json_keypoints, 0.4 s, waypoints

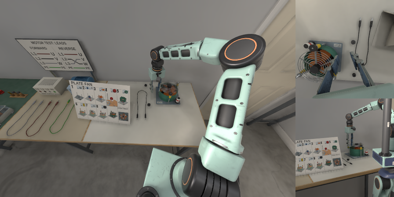R 508 261 158, 0 -1 -100, -59 81 0, 44. Base. Camera -9 158 710, 59 19 -79, 30 -95 0
{"arm": {"points": [508.5, 261.6, 278.4, 527.1, 235.0, 158.4, 489.0, 287.1, 158.3]}, "base": [0.0, 0.0, 0.000]}

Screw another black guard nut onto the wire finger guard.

{"arm": {"points": [475.7, 285.5, 239.3, 507.2, 283.7, 119.2, 442.8, 286.3, 119.5]}, "base": [-0.2, -0.1, 0.000]}
